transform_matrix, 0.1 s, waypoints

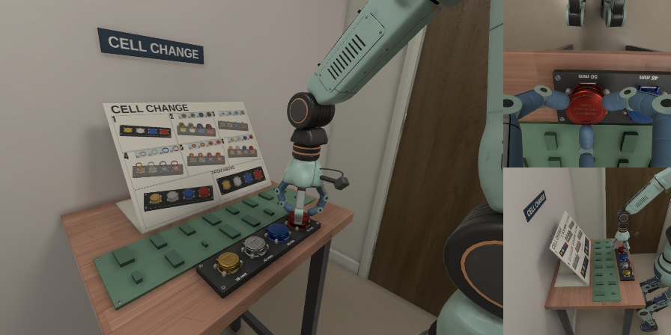R 293 -39 894, 1 0 -100, 49 87 0, 42, tips 0 -31 133, 24 14 132, -25 13 132. Base. Camera 27 396 1179, 67 -67 -31, -70 -71 3
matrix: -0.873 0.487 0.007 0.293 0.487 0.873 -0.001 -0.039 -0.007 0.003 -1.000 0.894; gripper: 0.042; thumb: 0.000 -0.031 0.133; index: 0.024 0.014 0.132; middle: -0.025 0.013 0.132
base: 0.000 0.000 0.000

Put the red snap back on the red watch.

matrix: -0.870 0.493 0.008 0.295 0.493 0.870 0.001 -0.038 -0.007 0.005 -1.000 0.892; gripper: 0.027; thumb: 0.000 -0.028 0.132; index: 0.022 0.011 0.131; middle: -0.021 0.012 0.131
base: 0.001 0.000 0.000
